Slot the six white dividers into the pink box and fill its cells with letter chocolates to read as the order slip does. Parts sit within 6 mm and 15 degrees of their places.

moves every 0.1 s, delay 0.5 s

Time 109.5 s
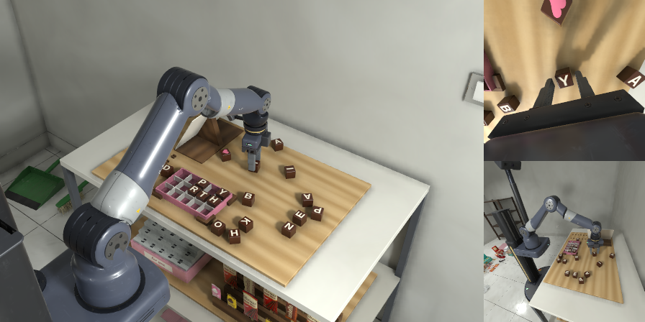C539 R511764571500600500531500595044e468662512

hold
R500494499
R499487498500501500500
R497477496500504500500
R493471492500509500500
R486474484500518500500
R479482477500526500500
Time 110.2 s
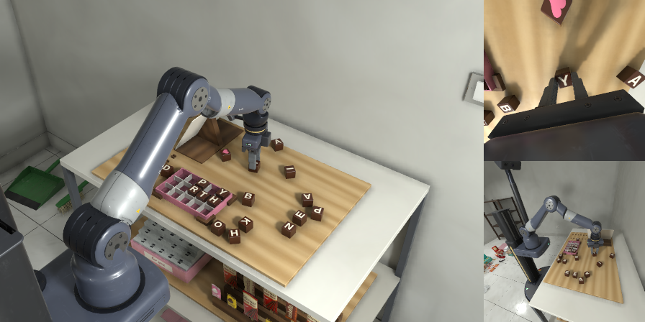C539 R511764571500600500531500595030e469662512

R474491473500532500500
R472497471500534500500
R472501470500535500500
R471501470500536501500
R472501471500535501500
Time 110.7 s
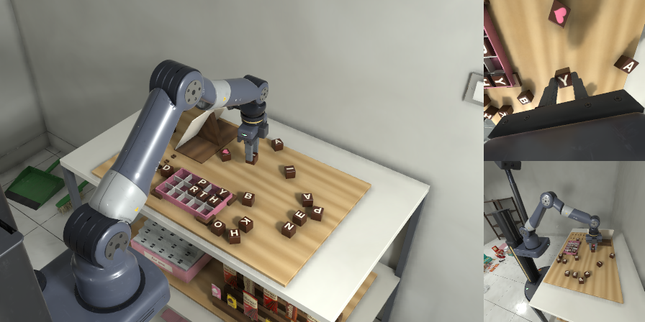C539 R508754567500600500545500589030e465654507

R472501470500536500500
R472501469500536500500
R472502469500536501500
R472502471500535501500
R473501472499534501500
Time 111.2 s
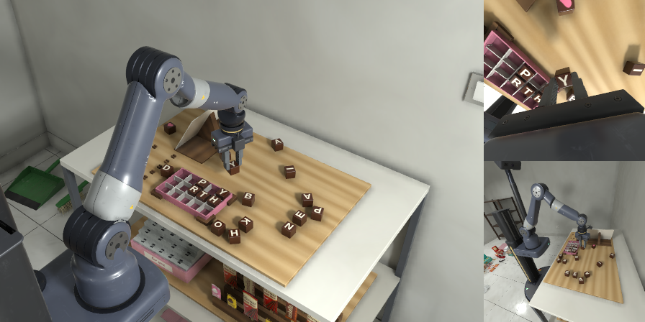C539 R494752552501600500589499545030e456641496

R477501475499530501500
R481501479500525500500
R486501485500517500500
R491500491500510500500
R496500496500505501500
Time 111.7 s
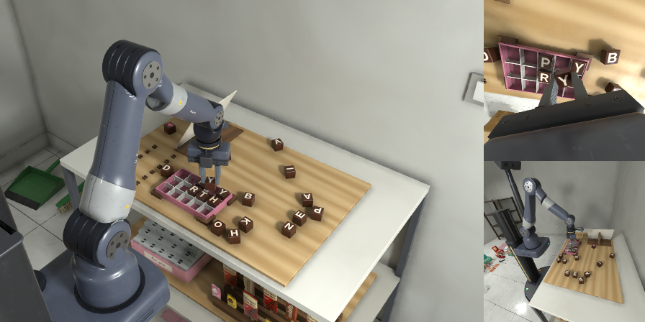C539 R478753536501600500598499479030e447633486

hold
hold
hold
hold
hold
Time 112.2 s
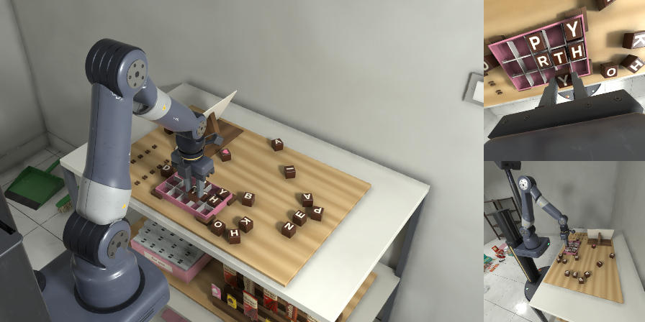C539 R469754526501600500582499443030e442629480

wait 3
R501503499
R501507499
R500510499
R500512499
R500512499
R500510499
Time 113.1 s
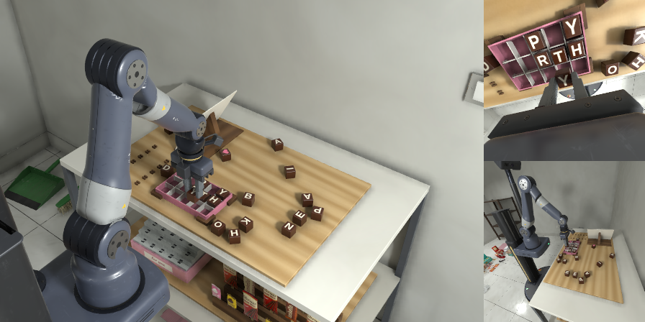C539 R469754526500600500581500442030e442629480

R500508500
R500507499
R500506499
R500505499500500500504
R500503499
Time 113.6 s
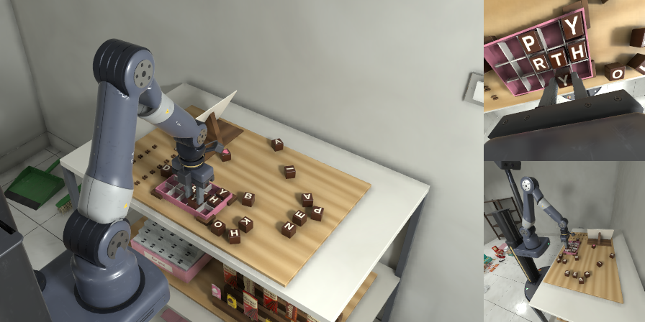C539 R469760526500600500581500442030e444631484

R500501500
hold
hold
R500500499
hold
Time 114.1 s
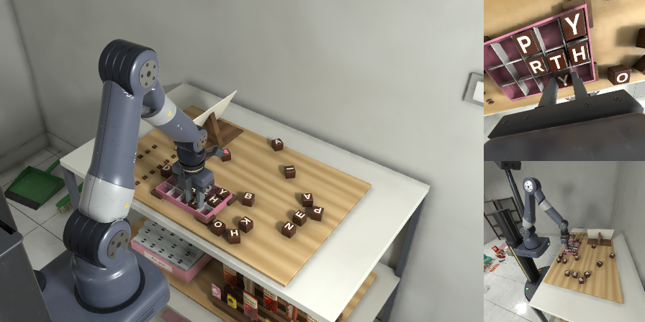C539 R469763526500600500581500442034e446633487

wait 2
R500494499
R501488499
R508482500500503500500
R517481501500505500510
R531484502499509501500
R542491503498513502500
R548497503498514502500
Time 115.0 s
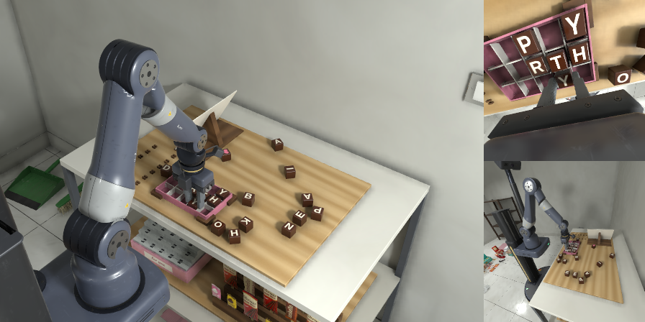C539 R469763526500600500581500442034e446633487

R550500503498515501500
R549501504499515501500
R550501504499515502500
R550501504499515502500
R550501504499515502500
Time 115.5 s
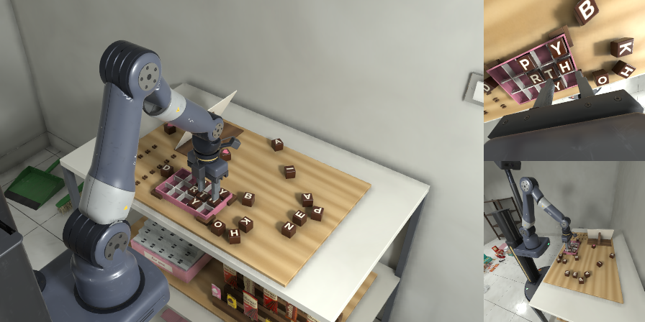C539 R481755527498600499573500432044e449632484

R549501504499515502500
R550501504499515501500
R549501504499515501500
R548501503499515502500
R543501503500513502500
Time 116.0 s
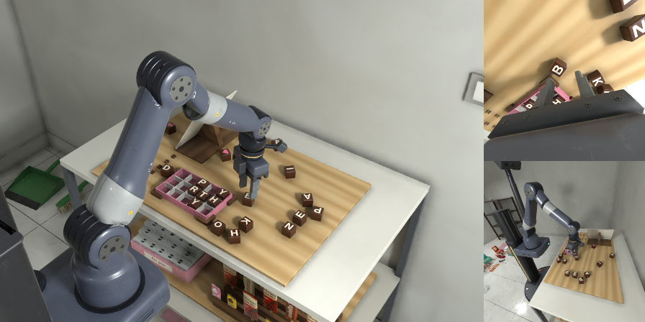C539 R509755530494600497551500414044e465641488

R537500503500511501500
R525499502500507501500
R515500501500504500500
R507500500
R501499500500501500500
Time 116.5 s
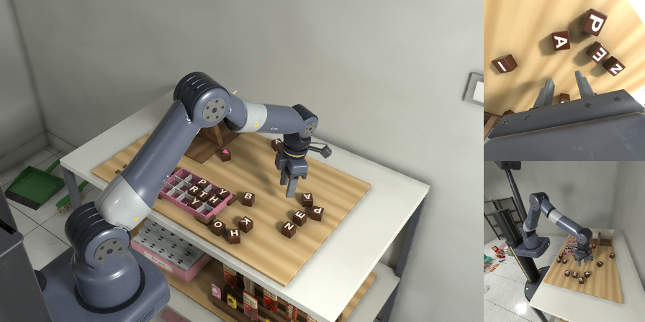C539 R536756532489599497524500403044e482656492

hold
hold
hold
hold
hold
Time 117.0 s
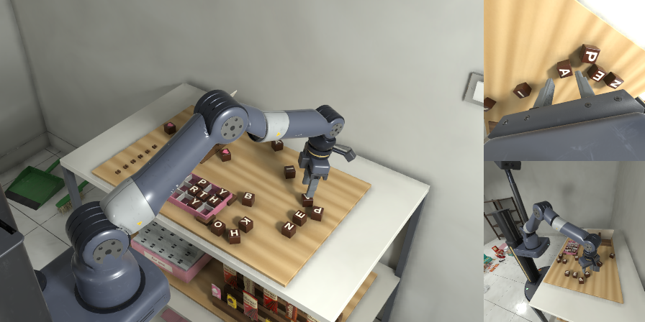C539 R548757533487599498512500401044e490666493

R499502499
R499506498
R499511497
R499513497
R499511498
R499508499501500500484
R499504499
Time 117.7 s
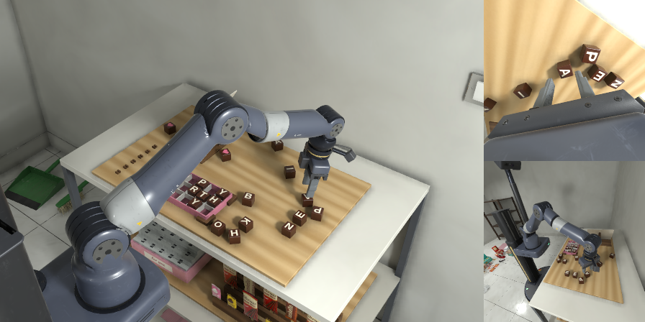C539 R548757533486599498511500401044e490666493

hold
R500500499
hold
hold
R500494499
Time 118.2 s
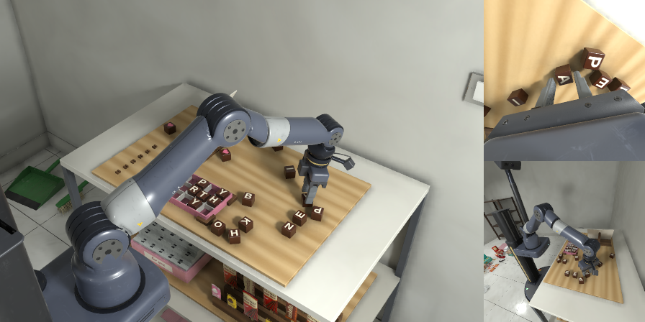C539 R548763533486599499511500401034e491668493

R499487499
R494476500500497499500
R488470502500491499500
R478474505500482500500
R467482506499474500500
R460491508499468500500
R458497508500466500500
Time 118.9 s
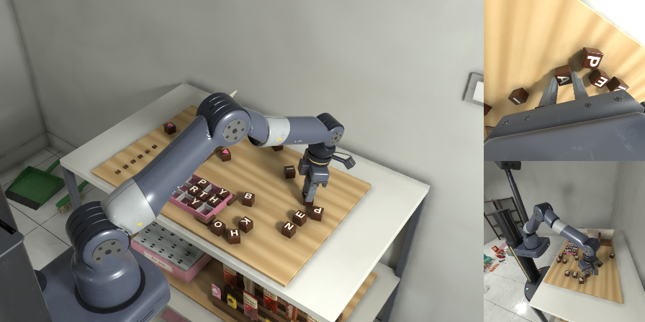C539 R548761532486599499511500401030e491667492

R456501509500464500500
R456501509500464500500
R457501509500465500500
R458500509500465500500
R457501509500465500500
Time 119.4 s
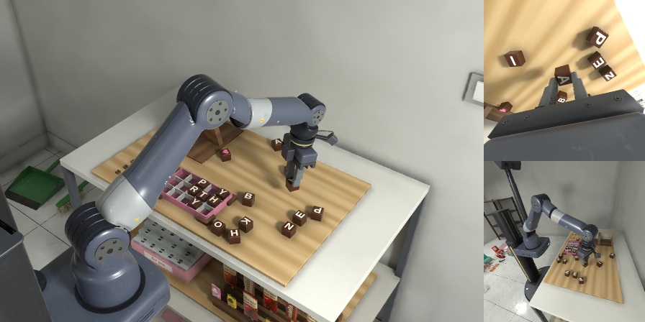C539 R535750535488599493547499412030e481655493

R458501509500466500500
R458501510500465500500
R458501510500464500500
R458501509500465500500
R457500509500465500500
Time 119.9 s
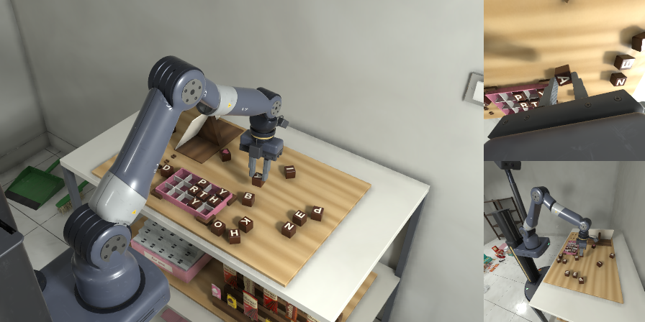C539 R511751541495599487592499461030e466646496

R458501510500465501500
R459501510500466501500
R465501509500470500500
R472500507500476500500
R480500504500484500500
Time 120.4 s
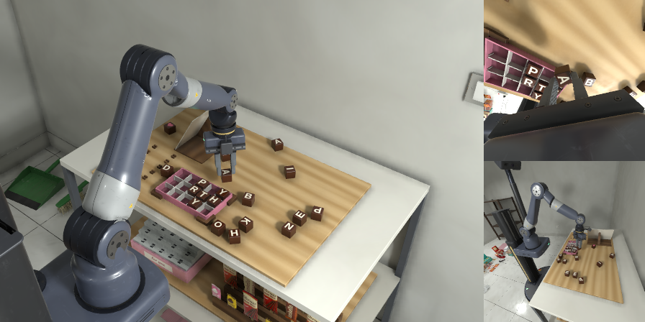C539 R488752546505599487596499527030e452640497

R488500502500491500500
R495499501500496501500
hold
hold
hold
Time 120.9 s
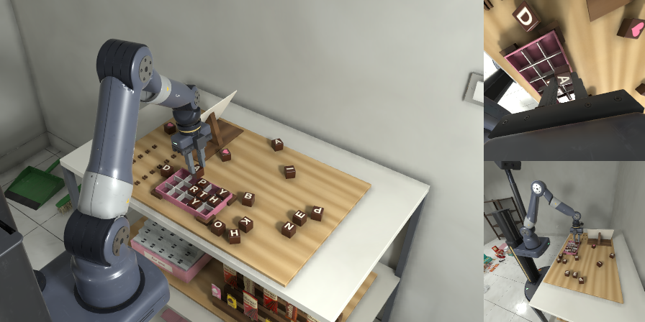C539 R468753551511599491565500576030e441637498

hold
hold
hold
R500500499
hold
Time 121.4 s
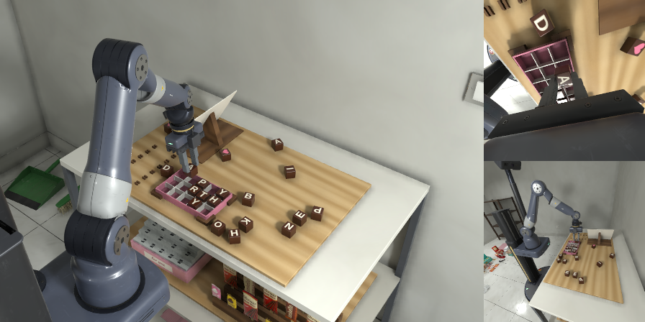C539 R465753552511599492558500581030e439637498

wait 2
R501503499
R502507499
R503510499
R502512498
R501511498
R500510499
R500509499
R500507499
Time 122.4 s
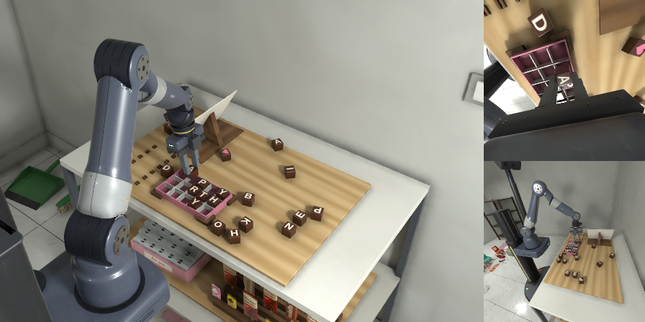C539 R465755552511599492559500581030e440638499

R501505499
R501504499500500500504
R501503499
R500502499
hold
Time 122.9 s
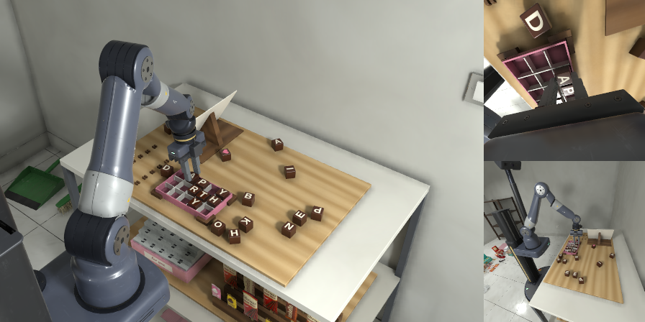C539 R466761552511599491559500581030e441640502

hold
hold
hold
hold
R500493499
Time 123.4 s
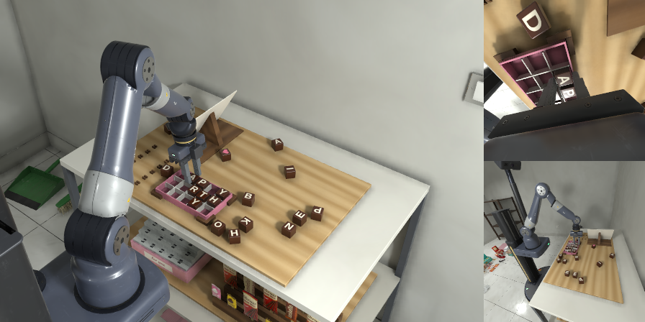C539 R466763552511599491559500581034e442641503

R499485500
R495474505501501500500
R490467512502502501510
R481469523502502503500
R473476533503503504500
R469485540503504505500
R469492543503504505500
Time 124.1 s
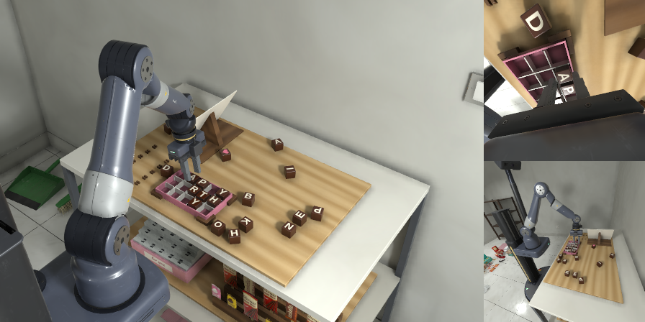C539 R465759552511599491559500581034e441640502

R473498547504505505500
R477502549505505505500
R481506551505505505500
R485510551505504504500
R491513551505504504500
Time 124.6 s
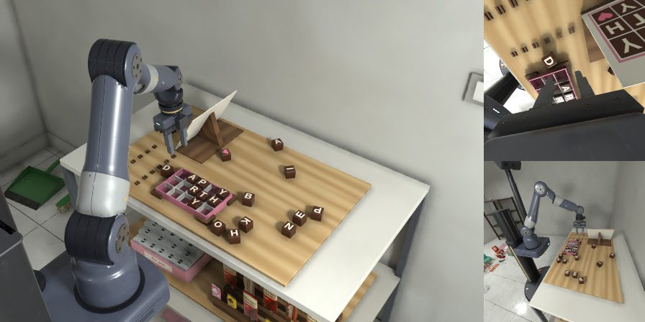C539 R453746569505600496563500577044e436639502

R494515550505504504500
R496515547504504504500
R497514541504503503500
R499510529504502502500
R500506518503502501500
